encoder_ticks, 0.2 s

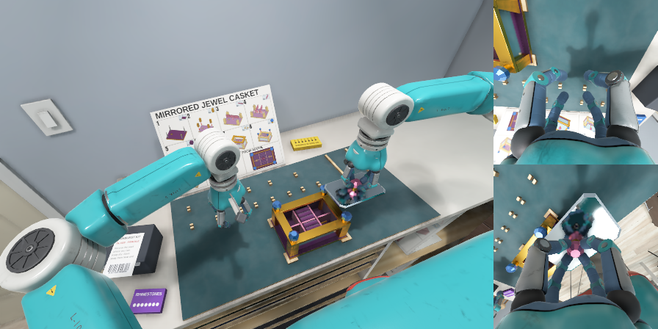R joints 93 58 -66 121 -75 94 84, 371 -163 167, 0 0 -100, -100 1 0, 19, tips 0 -18 123, 17 0 123, 0 15 123, -15 0 123. L joints 86 52 -63 110 -84 96 -144, 425 159 134, 0 0 -100, -77 64 0, 38, tips 0 25 123, 26 0 123, 0 -26 123, -26 0 123. Torso joints 358. Base. Camera 93 191 611, 71 -19 -68, -33 -94 -9
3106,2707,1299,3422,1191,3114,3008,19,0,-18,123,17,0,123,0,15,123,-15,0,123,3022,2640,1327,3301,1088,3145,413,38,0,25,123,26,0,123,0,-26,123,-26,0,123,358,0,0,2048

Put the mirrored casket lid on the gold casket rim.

3148,2579,1285,3349,1182,3116,3064,5,0,3,109,-12,0,103,0,-14,102,14,0,102,3022,2641,1327,3302,1088,3145,413,38,0,25,123,26,0,122,0,-25,122,-26,0,122,358,0,0,2048
